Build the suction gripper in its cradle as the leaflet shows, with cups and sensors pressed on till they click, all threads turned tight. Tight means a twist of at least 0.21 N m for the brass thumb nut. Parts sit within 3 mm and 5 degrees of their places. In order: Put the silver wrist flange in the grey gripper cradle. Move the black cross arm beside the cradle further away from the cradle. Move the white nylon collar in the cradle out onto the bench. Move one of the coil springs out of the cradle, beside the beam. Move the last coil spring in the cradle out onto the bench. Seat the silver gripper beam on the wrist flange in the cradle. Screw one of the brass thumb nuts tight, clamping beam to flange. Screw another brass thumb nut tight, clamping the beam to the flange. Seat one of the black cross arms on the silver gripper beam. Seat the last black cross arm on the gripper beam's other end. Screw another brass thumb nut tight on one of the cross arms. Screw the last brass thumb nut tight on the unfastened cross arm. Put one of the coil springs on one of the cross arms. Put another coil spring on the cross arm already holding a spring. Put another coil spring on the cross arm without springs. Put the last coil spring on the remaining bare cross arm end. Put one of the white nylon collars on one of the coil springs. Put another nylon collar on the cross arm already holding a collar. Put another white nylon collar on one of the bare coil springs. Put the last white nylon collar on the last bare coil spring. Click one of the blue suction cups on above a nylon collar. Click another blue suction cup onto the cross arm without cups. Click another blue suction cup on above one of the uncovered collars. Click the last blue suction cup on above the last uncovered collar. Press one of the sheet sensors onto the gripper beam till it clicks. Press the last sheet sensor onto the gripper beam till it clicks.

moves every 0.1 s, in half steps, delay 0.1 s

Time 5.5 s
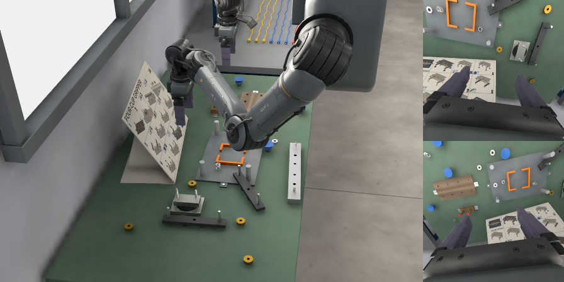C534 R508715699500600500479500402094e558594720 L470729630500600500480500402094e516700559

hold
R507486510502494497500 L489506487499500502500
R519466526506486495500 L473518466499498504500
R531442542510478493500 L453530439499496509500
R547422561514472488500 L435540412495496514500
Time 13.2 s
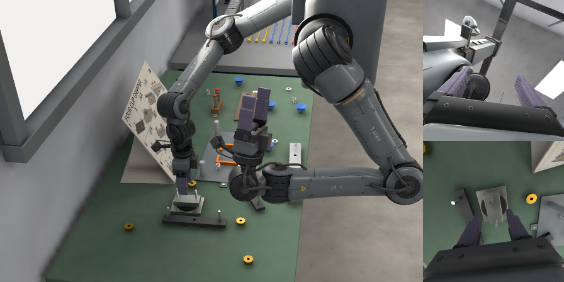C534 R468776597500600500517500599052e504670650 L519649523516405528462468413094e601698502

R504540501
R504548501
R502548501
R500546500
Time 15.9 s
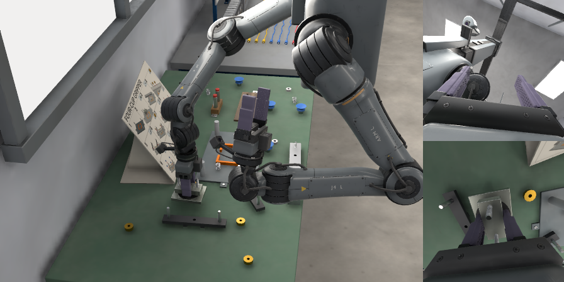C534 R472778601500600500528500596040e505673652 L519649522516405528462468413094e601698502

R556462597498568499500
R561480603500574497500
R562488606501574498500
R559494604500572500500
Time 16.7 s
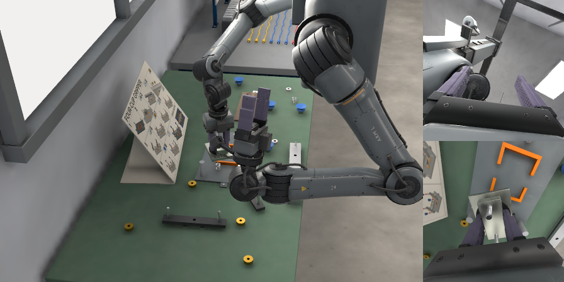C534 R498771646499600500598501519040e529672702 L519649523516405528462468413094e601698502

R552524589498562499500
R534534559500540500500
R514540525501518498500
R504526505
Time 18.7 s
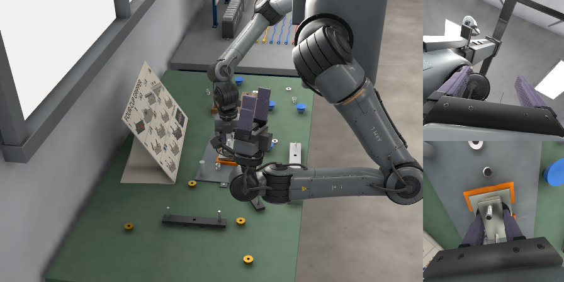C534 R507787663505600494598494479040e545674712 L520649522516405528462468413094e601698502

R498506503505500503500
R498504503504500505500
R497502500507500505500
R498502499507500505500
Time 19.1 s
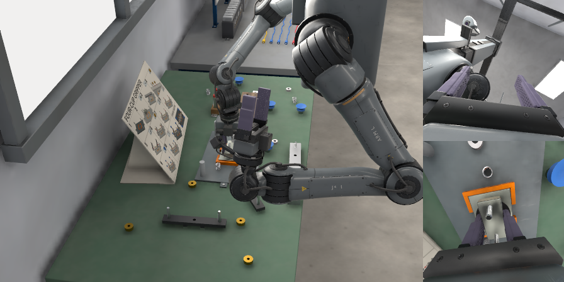C534 R507788663502600497598497479040e545675711 L520649522516405528462468413094e601698502

R498502499505500503500
R500500500
hold
hold
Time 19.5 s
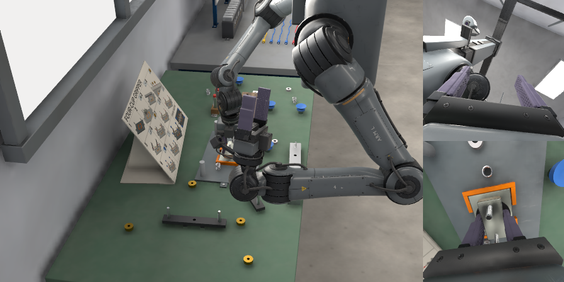C534 R507789663500600500598500479040e545676710 L519649523516405528462468413094e601698502

R500502500500500500510
R500502500500500500508
hold
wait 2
R500500500500500500500
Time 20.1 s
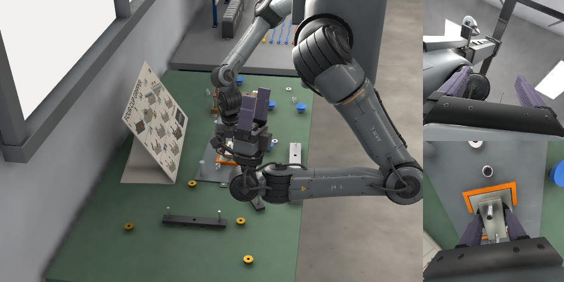C534 R507789663500600500598500479048e545676710 L519649523516405528462468413094e601698502

R500484500
R500454500
R504428488500496500494
R510414463500488500500e486472510
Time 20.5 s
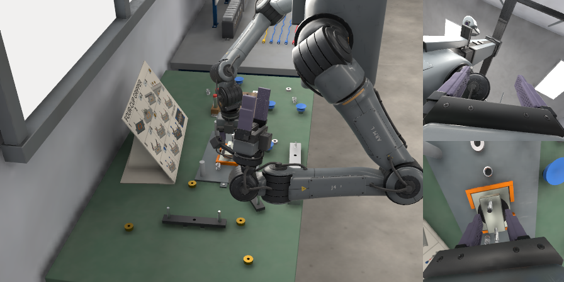C534 R507782662500600500598500479042e546674712 L519649523516405528462468413094e601698502

R516432430500478500500e465488487
R522468398500468500500
R527496379501464498500
R528510375501464498500
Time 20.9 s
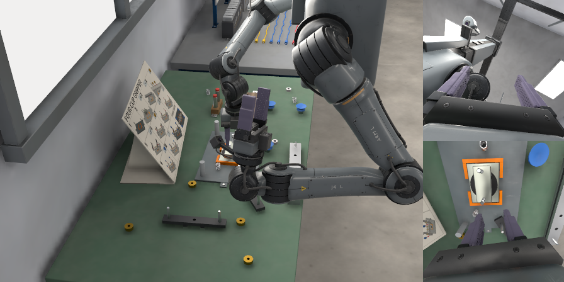C534 R511771644499600500600501499042e540673710 L519649523516405528462468413094e601698502

R526518378500462500500
R525520383500464500500
R524522401500470500500
R516526430498480499500
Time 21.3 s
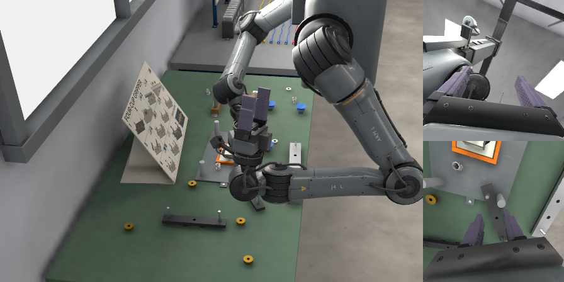C534 R517775618500600500597500526042e528683690 L519649523516405528462468413094e601698502

R508520464500488500500e488512465
R504508488e492502487
R500502497
hold
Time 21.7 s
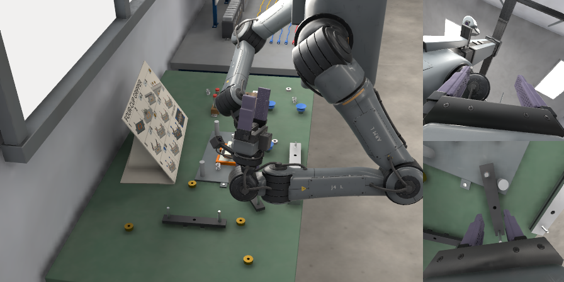C534 R519778611499600501594500533042e525687681 L519649523516405528462468413094e601698502

hold
R503520500
R504540501498498499500
R506548499
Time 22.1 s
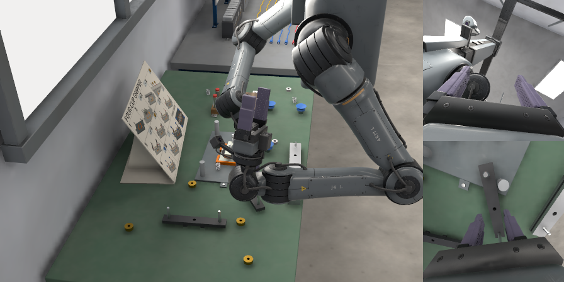C534 R519781611500600500594500534042e525687681 L519649523516405528462468413094e601699502

R500548500
R500546500
R500538500
R500522500
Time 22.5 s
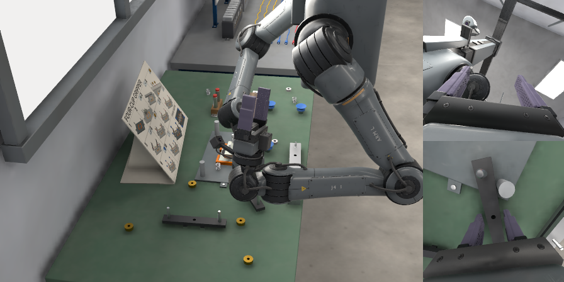C534 R519792611500600500594500534042e528691679 L519649523516405528462468413094e601699502

hold
hold
R499500502500500500460
R500500500500500500460
R500500500500500500460
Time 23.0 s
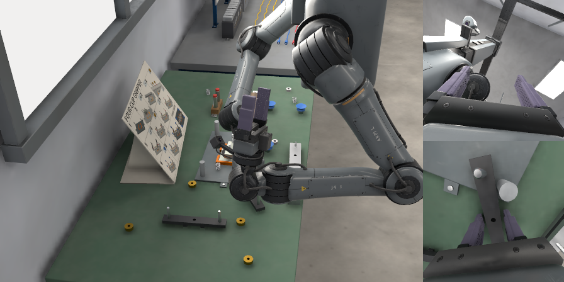C534 R519794611500600500594500534042e528692679 L519649523516405528462468413094e601699502

hold
R500500500500500500470
hold
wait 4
R500474500
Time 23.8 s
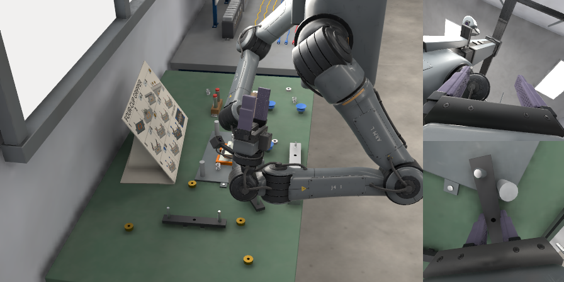C534 R519794611500600500594500534030e528692679 L519649523516405528462468413094e601699502

R500446500
R497420500e482474512
R502410494500496500500e469468502
R511436468500470500500e449466471
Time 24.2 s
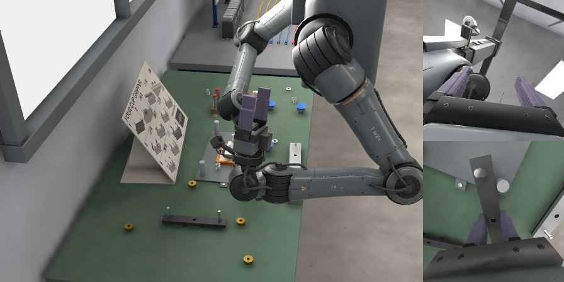C534 R519780610500600499594500535030e526688681 L519649523516405528462468413094e601698502

R516474443501440498500e447478437
R504508436501422498500e459490426
R485532445500414500500e469492433
R458542465499416502500e479492450
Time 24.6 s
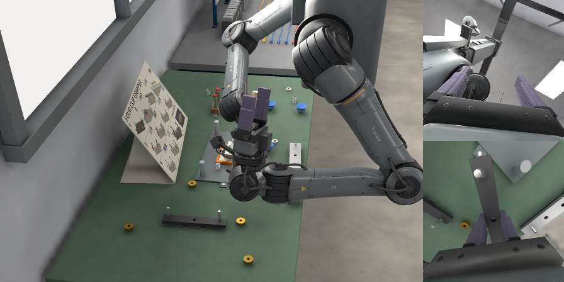C534 R521777599501600500567499574030e517683670 L519649522516405528462468413094e601699502

R442542481499424502500e486492465
R450538494500448500500
R467532501500470500500
R484518501
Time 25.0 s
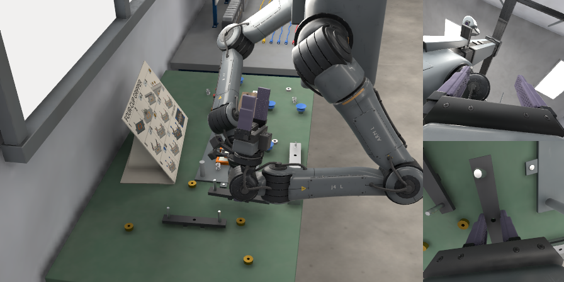C534 R510786595500600501524499597030e513682661 L519649523516405528462468413094e601698502

R496504502499498502500
hold
hold
R498510499
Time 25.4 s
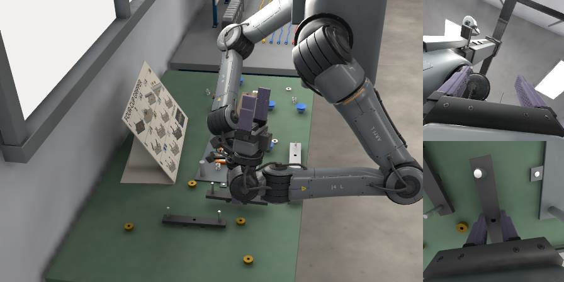C534 R510788596500600500521500598030e513682661 L519649523516405528462468413094e601698502

R498522499
R501524498
R500520500
R500512500
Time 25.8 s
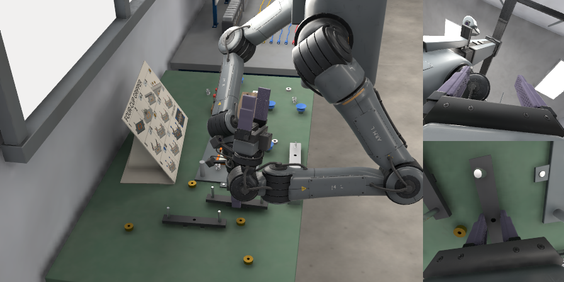C534 R509793595500600500521500598030e514684659 L519649523516405528462468413094e601698502

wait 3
R499500502500500500510
R500500500500500500508
hold
hold
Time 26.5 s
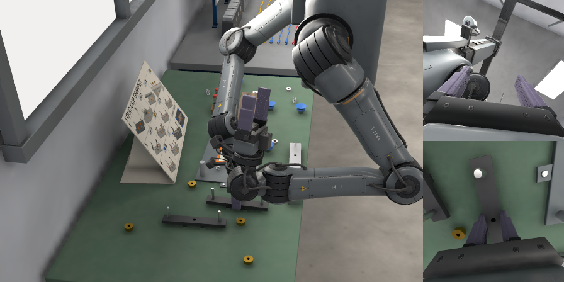C534 R509794595500600500521500598030e514684659 L519649523516405528462468413094e601698502

hold
hold
R499494502
R499470502
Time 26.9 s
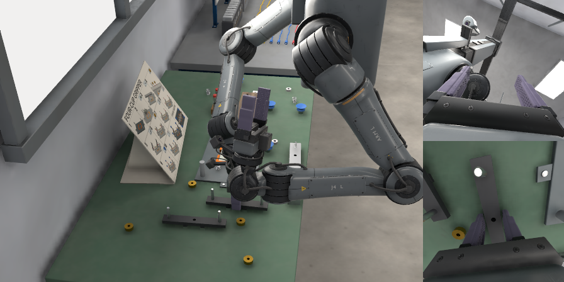C534 R510793595500600500521500598038e514684659 L519649523516405528462468413094e601698502

R500446507500502500496
R500434537500512500500
R502434573500522500500
R504450601501530498500
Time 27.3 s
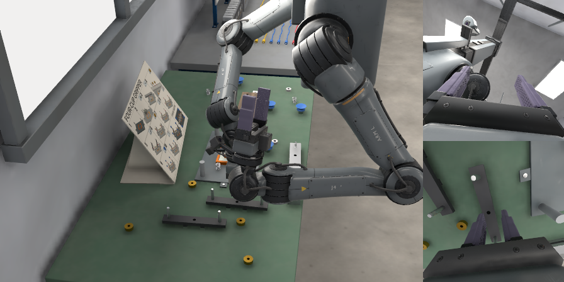C534 R510781601499600500527501596034e512680665 L519649522516405528462468413094e601698502

R504468614501534498500
R505478620500536500500e541466611
R506484622500536500500e549462607
R504488621501536498500
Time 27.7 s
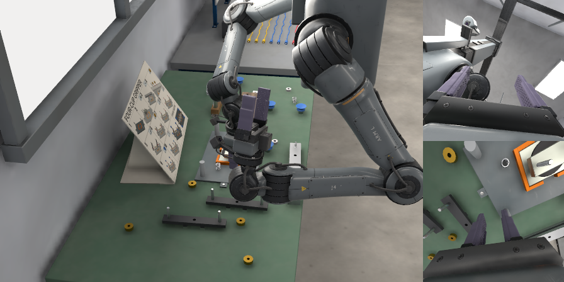C534 R511774626499600500551500586034e519673689 L519649523516405528462468413094e601698502

R505492620501538498500
R505494620500538500500
R504494621500536500500
R504498621500536500500
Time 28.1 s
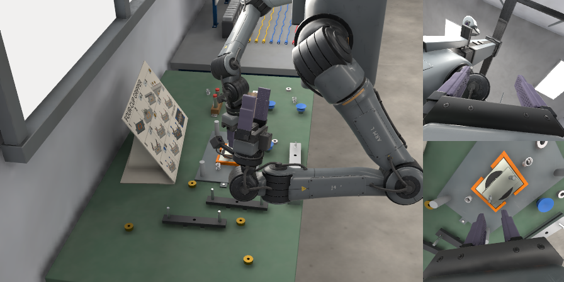C534 R512772653500600500574500568034e534665710 L519649523516405528462468413094e601698502

R504502621500536500500e573464552
R505510620500538500500e566466542
R503520616500536500500
R503544598500530500500
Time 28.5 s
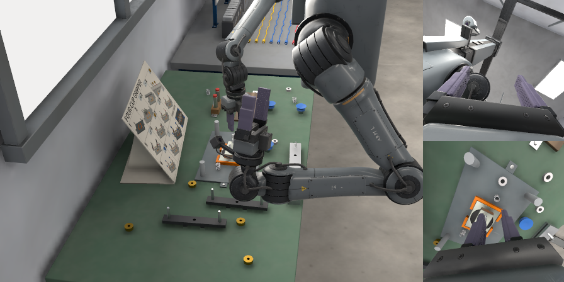C534 R512773680500600500590500544034e550658722 L519649523516405528462468413094e601698502

R502564573500522500500
R502566538500512500500
R502554511
R500530500
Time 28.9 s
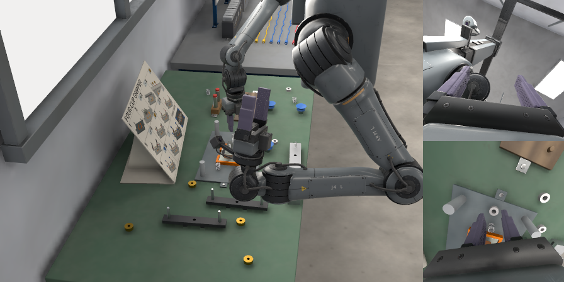C534 R513786694501600500595499531034e554660723 L519649523516405528462468413094e601698502

R500508500
R499500502
hold
R501502498
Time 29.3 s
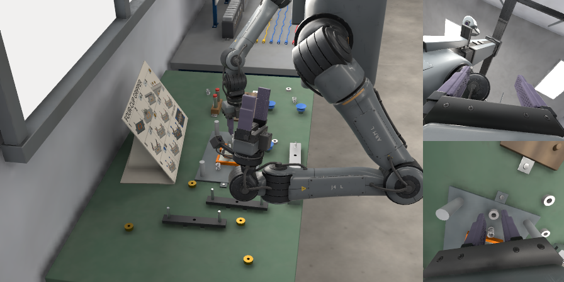C534 R513789694500600500595500531034e554663722 L519649523516405528462468413094e601698502

R501516498
R500530500
R501522498
hold
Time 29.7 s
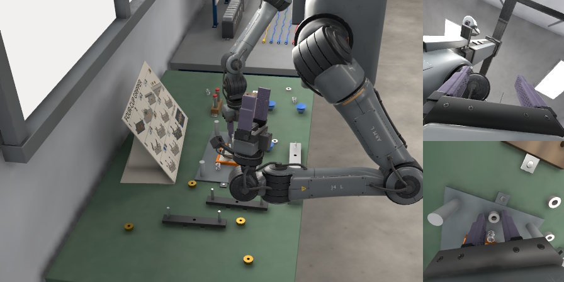C534 R513793694500600500595500531034e553665720 L519649522516405528462468413094e601698502

R499500502
R497500500500500500466
R498500499
hold
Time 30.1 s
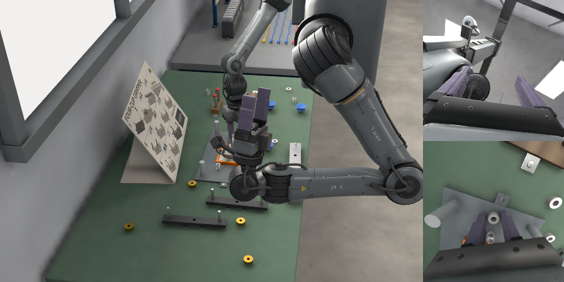C534 R513793694500600500595500531034e552665720 L519649523516405528462468413094e601698502

hold
hold
hold
hold
hold
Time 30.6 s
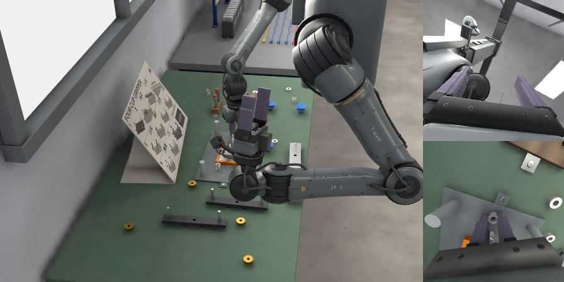C534 R513793694500600500595500531021e552665720 L519649523516405528462468413094e601698502

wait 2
R502476501
R506452502
R531444512e536456528
R556448521e556452532
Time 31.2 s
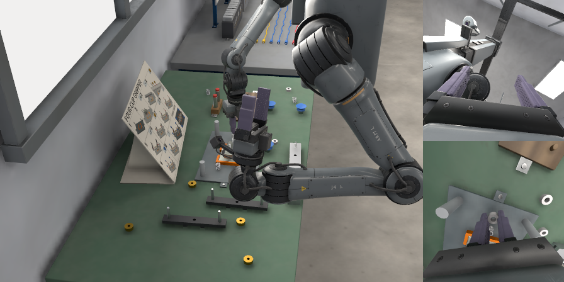C534 R514786694500600500595500531021e555662722 L519649523516405528462468413094e601698502

R582470529e568460529
R594494533
R599508534
R598514535
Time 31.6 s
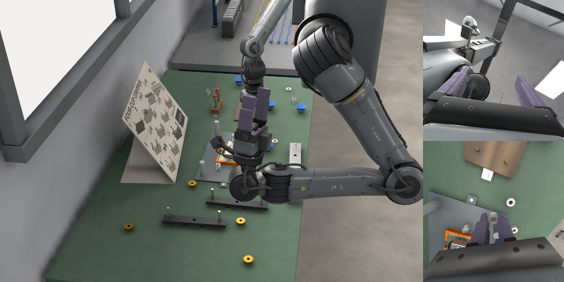C534 R533781701500600500595500531021e569653728 L519649523516405528462468413094e601698502

R592522534
R579526530
R554530521
R526532511
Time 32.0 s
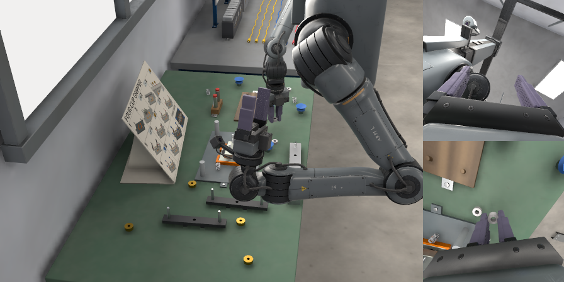C534 R552786708501600500595499531021e580650730 L520649523516405528462468413094e601698502

R509520501
hold
hold
hold
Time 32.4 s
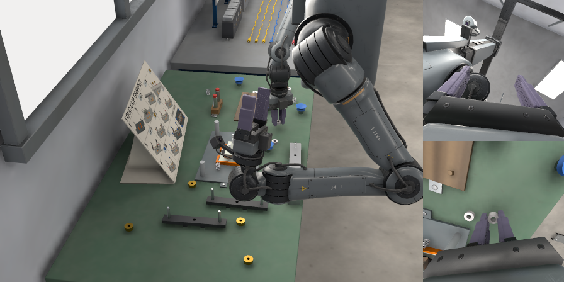C534 R554790708500600500595500531021e580652729 L519649523516405528462468413094e601698502

R500512500
R500524500
R500526500
R498522499
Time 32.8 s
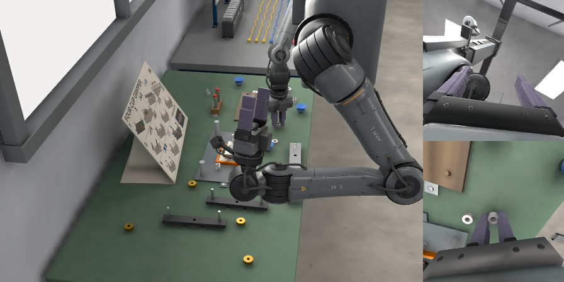C534 R554793708500600500595500531021e579654729 L519649523516405528462468413094e601698502

R500512500
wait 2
R500500500500500500510
R500500500500500500509
hold
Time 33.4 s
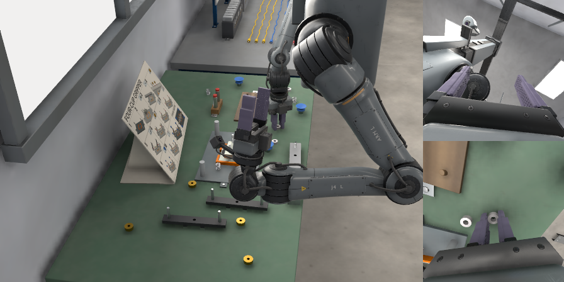C534 R554795708500600500595500531021e577656728 L519649523516405528462468413094e601698502

hold
hold
hold
R500484500
R500454500
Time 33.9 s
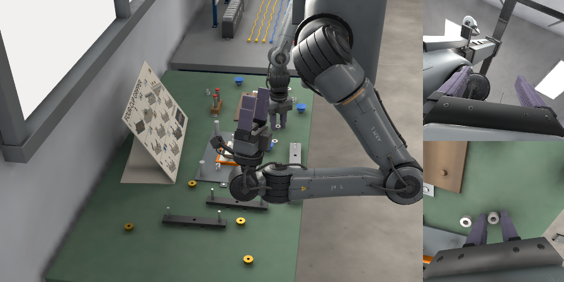C534 R554795708500600500595500531030e577656728 L519649523516405528462468413094e601698502

R486430492500506500500
R462418478500514500500
R431428458500524500497
R410458443500532500500e454508499
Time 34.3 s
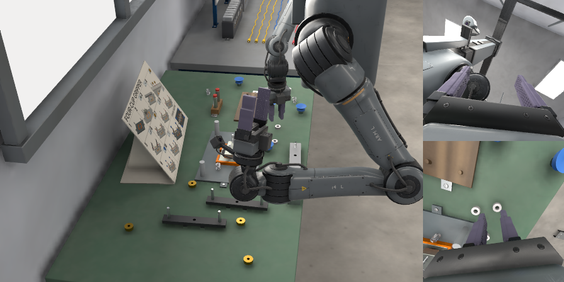C534 R550781706500600500596500526030e583648730 L520649523516405528462468413094e601698502

R396482433500538500500e423532491
R392494430500538500500e408540484
R397508434500538500500
R403524440500536500500
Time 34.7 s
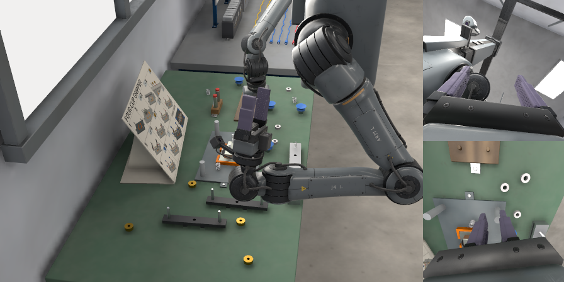C534 R529775692500600500600500499027e568653728 L519649523516405528462468413094e601699502

R428540453500526500500
R463550476500514500500
R490540493
R500518500
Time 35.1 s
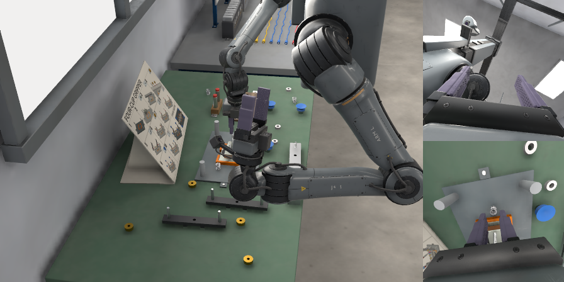C534 R513783682500600500598500479027e553663721 L519649522516405528462468413094e601699502

hold
hold
hold
R501514498
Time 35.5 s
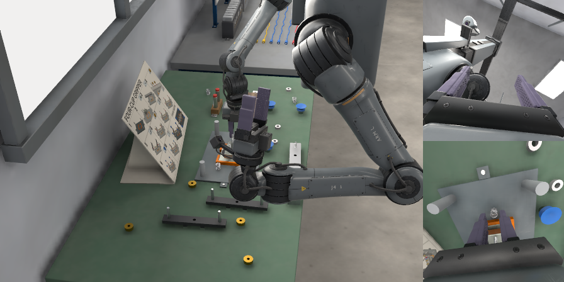C534 R513786682500600500598500479027e552664720 L519649523516405528462468413094e601699502

R503526500
R503528500
R500522500
R500512500
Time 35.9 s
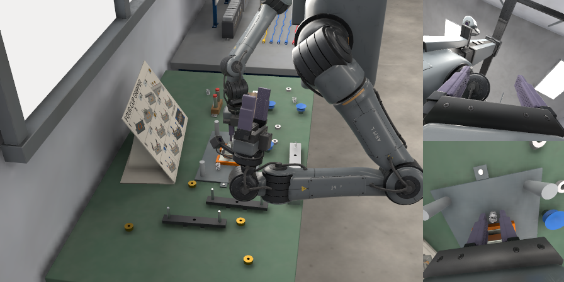C534 R513791682500600500598500479027e551667719 L519649523516405528462468413094e601699502

R500504500
hold
R500500500500500500473
hold
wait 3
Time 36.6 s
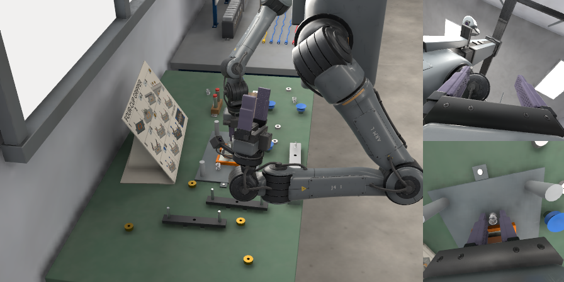C534 R513792682500600500598500479027e551668718 L519649523516405528462468413094e601699502

hold
hold
hold
R502470497500498500500
R513442489500496500500
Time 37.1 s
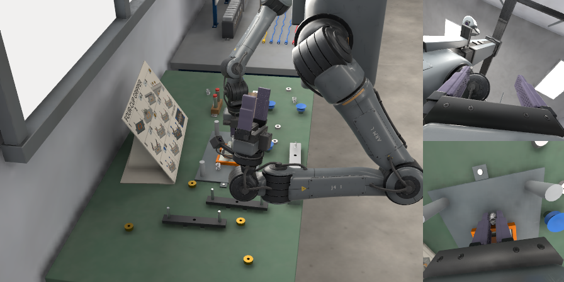C534 R513792682500600500598500479015e551668718 L519649523516405528462468413094e601699502

R544446465500484500500e518470520
R577466437500472500500
R594484420500466500500
R598498418501466498500
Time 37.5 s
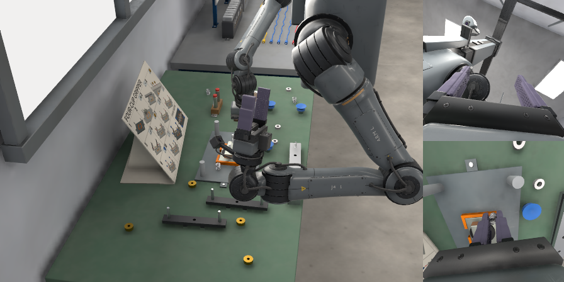C534 R522781675499600500600501491015e555663722 L519649523516405528462468413094e601699502

R593510422498466499500
R587520427498468499500e498534482
R562532451500478500500e492534480
R531538473500488500500
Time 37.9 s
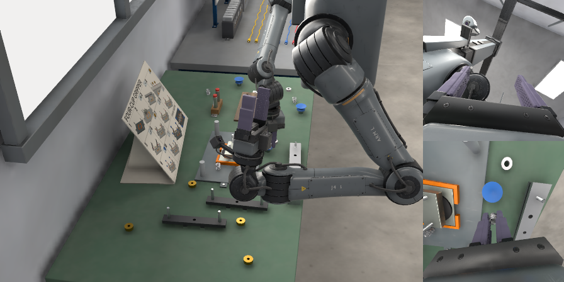C534 R543783657500600500599500517015e557669720 L519649523516405528462468413094e601698502

R511524491
R504508498
hold
hold
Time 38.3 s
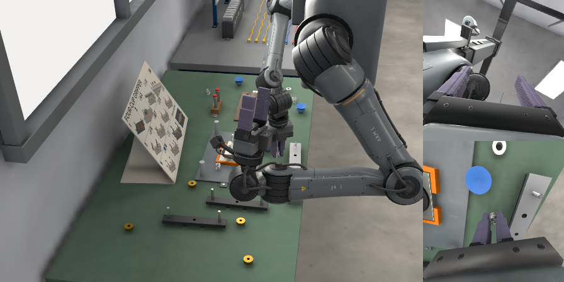C534 R548788654500600500597500523015e556673717 L519649523516405528462468413094e601699502

R498510499
R497522500
R500524500
R502520501
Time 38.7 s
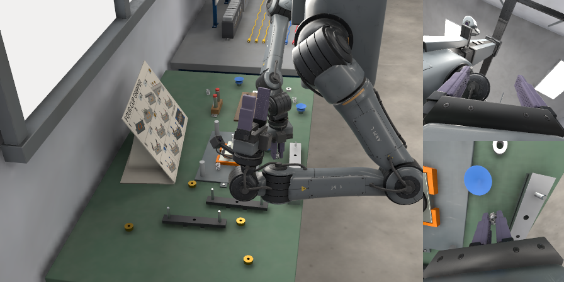C534 R547791654500600500597500522015e555674716 L519649523516405528462468413094e601699502

R500512500
hold
R500500500
hold
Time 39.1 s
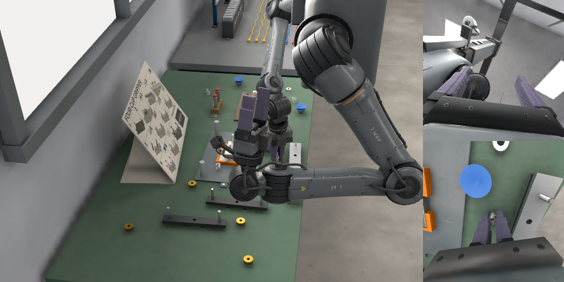C534 R547794654500600500597500522015e555676715 L519649523516405528462468413094e601699502

R500500500500500500510
R500500500500500500509
hold
hold
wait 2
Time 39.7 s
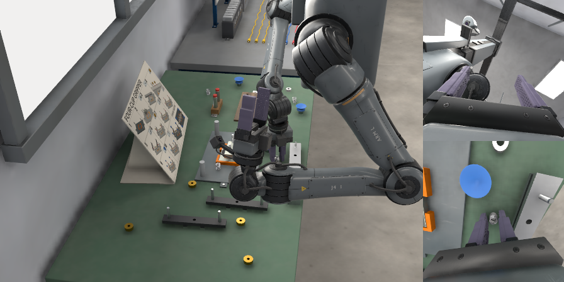C534 R547794654500600500597500522024e555676715 L519649523516405528462468413094e601699502

R500496500
R496474499
R484452498500504500504
R451446492500512500500
R420448485500518500500e455486490
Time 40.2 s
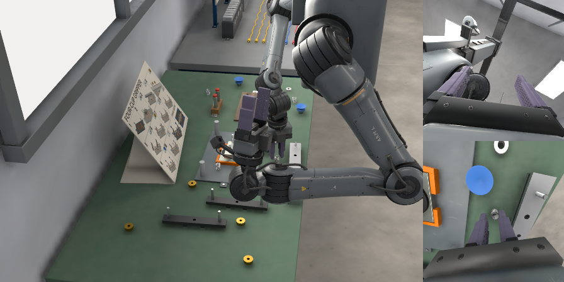C534 R546788654500600500598500521024e556673717 L520649523516405528462468413094e601699502

R399452479500522500500
R395454479500524500500
R395458479501526498500
R392464479501526498500
